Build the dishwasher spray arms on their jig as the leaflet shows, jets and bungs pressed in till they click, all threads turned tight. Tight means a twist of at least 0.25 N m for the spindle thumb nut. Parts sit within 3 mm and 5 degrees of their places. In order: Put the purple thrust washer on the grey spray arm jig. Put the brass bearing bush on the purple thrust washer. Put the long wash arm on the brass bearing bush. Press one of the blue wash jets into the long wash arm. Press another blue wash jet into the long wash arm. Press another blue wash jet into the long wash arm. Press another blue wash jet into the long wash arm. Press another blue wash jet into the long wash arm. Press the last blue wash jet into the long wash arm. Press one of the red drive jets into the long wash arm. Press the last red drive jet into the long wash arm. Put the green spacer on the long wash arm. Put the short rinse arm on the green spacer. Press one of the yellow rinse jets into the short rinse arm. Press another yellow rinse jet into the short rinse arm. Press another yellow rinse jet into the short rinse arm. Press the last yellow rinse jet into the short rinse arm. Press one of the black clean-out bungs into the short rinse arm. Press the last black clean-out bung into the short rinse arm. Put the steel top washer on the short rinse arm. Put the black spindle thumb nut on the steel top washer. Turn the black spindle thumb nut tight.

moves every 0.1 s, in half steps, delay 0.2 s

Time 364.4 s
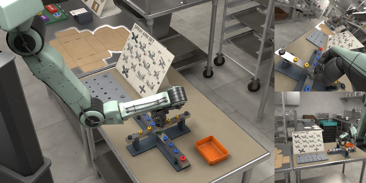C538 R509788557500600500468500595028t518531649i531579651m508578650r487549573e439741520

R500500500499584498500m499491497r500501497
R500500500501584497500r500501497
R498498501501580497500t503519495m500492497
R498498501499574498500r500501498
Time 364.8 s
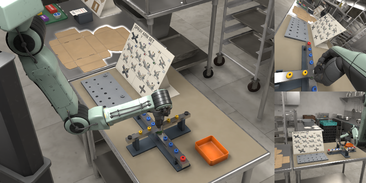C538 R509788557499600500529500596028t519532649i531579651m508578650r487550569e422747518

R500498500500570500500
R500498500501564497500
R498498501501562497500
R499498503499560498500
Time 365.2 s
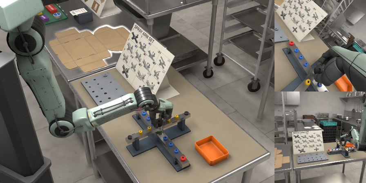C538 R509789557499600500574501567028t519531649i531579651m508578650r487551568e408749517

R501498502499558498500
R501498502499558498500
R501498502499558498500
R501498502500558500500
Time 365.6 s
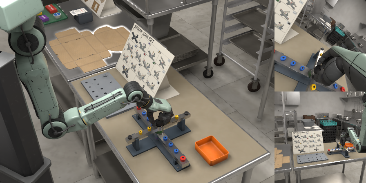C538 R509789557500600500596500528028t519531649i531579651m508578650r487551568e402749517

R502498504500558500500
R502498504499560498500
R502498504499562498500
R504498503498566501500
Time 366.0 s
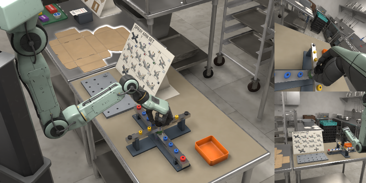C538 R509789557500600501597500477028t519531649i531579651m508578650r487551568e404749518

R504498503499570503500
R504498503500574500500
R504498503500580500500
R504498503498580501500
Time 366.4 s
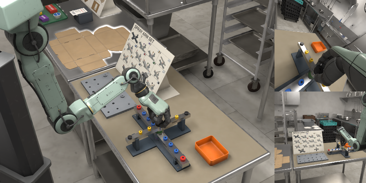C538 R509789557500600501576500435028t518531649i531578651m508577650r487551568e413748525

R505498502498564501500
R505498502499542503500t504515497i499492498m500494498r500501500
Rt502505499i500497499m500498499r500501500
R504498500500496500500t501500500i500501500m500501500r500499500
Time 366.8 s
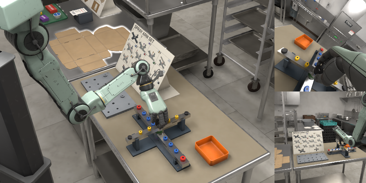C538 R509789557500600500538500408028t518531649i531578651m508578650r487551567e424745534

R503498501500480500500t501500500r500499500
R503498501500466500500t501500500i500501500m500501500
R503500501500444500500i500501500m500501500
R500500500500426500500t500498500i500503500m500503500
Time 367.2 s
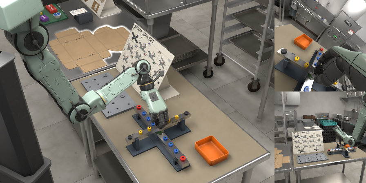C538 R509788557500600500550500413032t518529649i531580651m508579650r487551568e422746532

R497498499499422498500t500494500i500508500m500507500r500499503
R499498498499424498500t500495500i500506500m500508500r500499506
R500500500500428500500t501498500m500504500r500500508
R500500500502434499500t501502500r500499507
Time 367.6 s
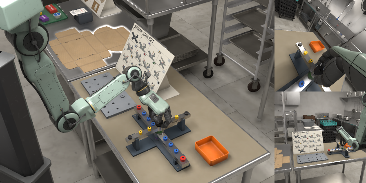C538 R509788557499600499589500454043t519524649i531586651m508586650r487550571e410749522

R500500500501440497500r500499506
R500500500501440497500
R499500498502442499500
R499500498500444500500
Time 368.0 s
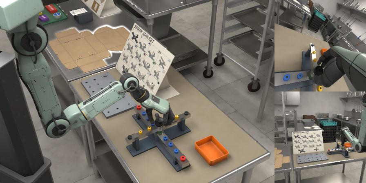C538 R509788557500600499600500501042t519526649i531587651m508587650r487549579e403749517

R500502500500444500500
R500502500501444502500
R500500500501442502500
R500500500500442500500
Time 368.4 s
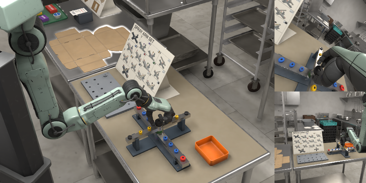C538 R509788557500600499590500544042t519526649i531587651m508587650r487549579e403749517

R500500500500442500500
R500502500501436502500
R502500499501432502500
R502500499501428502500
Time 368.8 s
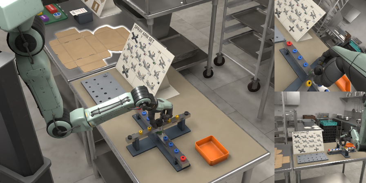C538 R509788557500600500560500580042t519526649i531587651m508587650r487549579e411749518

R502502499499420503500
R500500500498414501500
R500500500499414503500
R500500500499420503500t500503500i500496500m500498500
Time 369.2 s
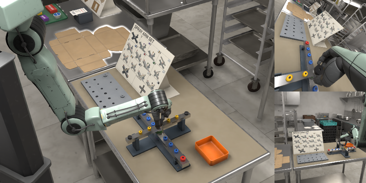C538 R509789557501600500504500600042t519526649i531587651m508587650r487549579e428745518

R501498502499438503500t500506500i500492500m500495500
R501498502499458503500t500509500i500492499m500492500
R498498501498480501500t500506500i500492499m500490500
R498498501498494501500t500500499i499497499m500495500
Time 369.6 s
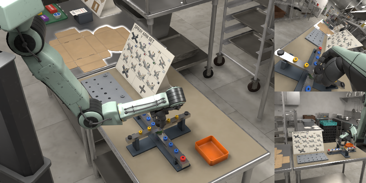C538 R510789557500600500457500591032t520530649i531581651m508582650r487549579e442740521

Rt500505498i499496499m500499499
R499500498t501514497i499494499m500497498r500500498
R499500498500504500500t501521495i499491498m500494497r500500496
R499500498500516500500t502522495i499490497m500493497
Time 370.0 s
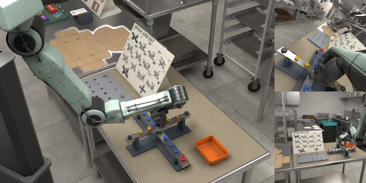C538 R509788557500600500455500589030t520530649i531580650m508579650r487549579e443739521

R498500501500530500500t502520495i498489497m500492497r500500497
R498500501500554500500r500500497
R500500500500576500500r500500497
R498500501502584499500r500501497
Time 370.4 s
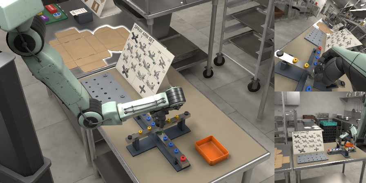C538 R509789557500600500478500598028t519532649i531579650m508579650r487549574e437742520

R498500501501584497500r500501497
R500498500499580498500
R501498502499576498500t503520495r500501497
R501498502501572497500
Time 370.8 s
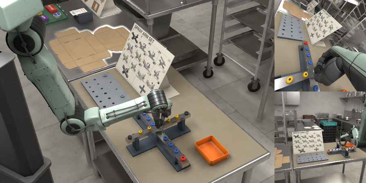C538 R509789557499600499540501592028t519532649i531580650m508579650r487550570e419748518

R501498502501566497500
R501498502501562497500r500501499
R501498502501560497500
R501498502499560498500
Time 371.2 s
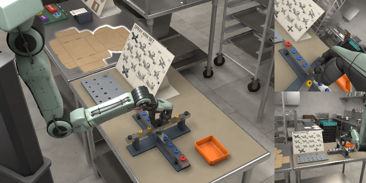C538 R509789557499600500580501560028t519532649i531579650m508578649r487551568e406749517

R501498502499558498500
R501496502499558498500
R502496504499558498500
R504498503499558498500
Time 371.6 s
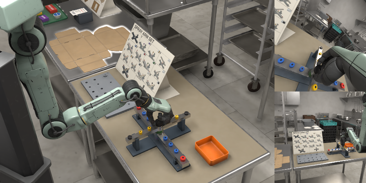C538 R509789557499600500598501519028t519532649i531579650m508579650r487551568e402749517

R503498501499560498500
R504496503499562498500
R504498503500564500500
R504498503500570500500
